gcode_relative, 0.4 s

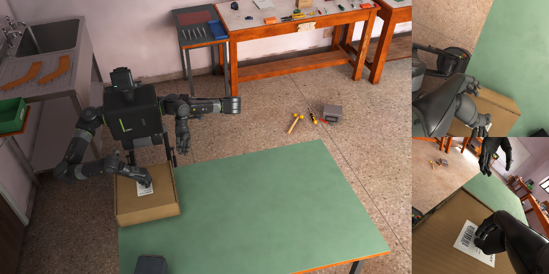R 430 14 112, 0 5 -100, -2 100 5, 3, tips 15 38 124, 21 56 125, 4 56 125, -13 57 121, -28 59 109. L 365 229 214, 74 -37 -57, 51 -25 82, 57, tips 15 -9 125, 21 -88 126, 4 -74 125, -13 -90 122, -27 -91 109. Base. Camera 1657 236 1499, -73 7 -68, 17 98 -8

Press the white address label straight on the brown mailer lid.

T1 G91 G1 X16.1 Y3.0 Z0.3 A0.0 B0.0 C0.0 S6.4
T1 M100 (thumb) -0.7 -1.1 0.3
T2 G91 G1 X0.0 Y0.0 Z0.0 A0.0 B0.0 C0.0 S57.9
